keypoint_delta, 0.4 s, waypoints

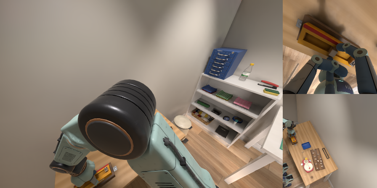R -258 631 147, 1 100 0, 82 -1 57, 37, tips 0 28 102, 22 13 148, -22 12 147. Base. Camera 707, 0 57 82, 100 0 0

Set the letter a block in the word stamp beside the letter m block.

R502489502504500503496500497t500500500i499499499m500500499
